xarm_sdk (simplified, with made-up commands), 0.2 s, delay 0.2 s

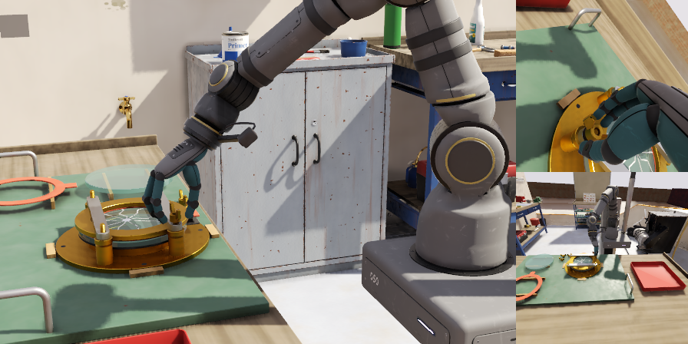R 452 -184 91, 0 0 -100, 99 12 0, 29, tips 13 18 105, 18 60 105, 3 60 106. Base. Camera 636 885 476, -27 -92 -29, -96 29 -1
arm.set_servo_cartesian([451.7, -183.5, 90.6, 179.9, -0.1, 97.1])
arm.set_gripper_position(311)
arm.move_thumb(12.8, 18.3, 104.7)
arm.move_index(18.0, 60.4, 105.2)
arm.move_middle(3.3, 60.3, 105.8)
base.move(0.0, 0.0, 0.0)

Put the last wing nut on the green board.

arm.set_servo_cartesian([451.7, -184.3, 91.0, 179.9, -0.1, 97.2])
arm.set_gripper_position(139)
arm.move_thumb(12.8, 27.3, 104.7)
arm.move_index(18.0, 52.7, 105.3)
arm.move_middle(3.3, 50.3, 104.8)
